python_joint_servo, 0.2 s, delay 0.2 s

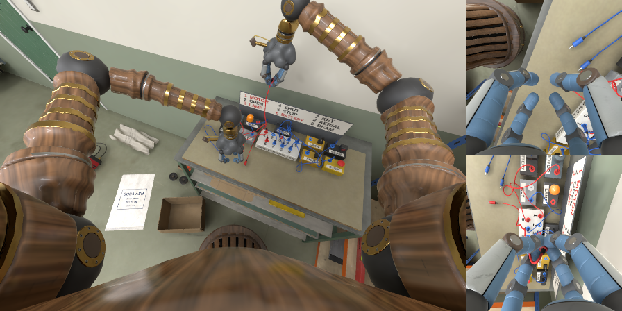R joints 36 79 -72 90 76 -102 114, 776 -173 430, 9 5 -99, 45 -89 0, 6, tips 0 -11 179, 10 1 178, 2 15 180, -16 -2 180. L joints 24 89 -116 116 77 -67 -40, 518 9 190, -1 0 -100, 70 71 -1, 34, tips 0 27 179, 26 0 179, 0 -27 179, -26 0 179. Torso joints 571. Base. Head 0 60. Camera 107 -1 918, 50 0 -87, 0 -100 0
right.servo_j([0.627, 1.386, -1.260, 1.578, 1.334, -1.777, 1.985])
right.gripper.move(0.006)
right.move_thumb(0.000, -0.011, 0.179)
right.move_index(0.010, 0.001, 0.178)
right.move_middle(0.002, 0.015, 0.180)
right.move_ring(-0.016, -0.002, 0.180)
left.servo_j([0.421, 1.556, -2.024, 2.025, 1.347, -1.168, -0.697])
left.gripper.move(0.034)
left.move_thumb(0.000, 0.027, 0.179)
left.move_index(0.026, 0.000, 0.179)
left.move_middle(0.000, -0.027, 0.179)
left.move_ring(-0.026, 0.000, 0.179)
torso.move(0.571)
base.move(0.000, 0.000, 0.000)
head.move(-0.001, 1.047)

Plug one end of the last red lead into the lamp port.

right.servo_j([0.629, 1.385, -1.261, 1.582, 1.331, -1.776, 1.985])
right.gripper.move(0.000)
right.move_thumb(0.000, 0.006, 0.168)
right.move_index(-0.011, 0.000, 0.164)
right.move_middle(0.000, -0.011, 0.163)
right.move_ring(0.011, 0.000, 0.163)
left.move_index(0.027, 0.000, 0.179)
left.move_ring(-0.027, 0.000, 0.179)
head.move(0.001, 1.048)
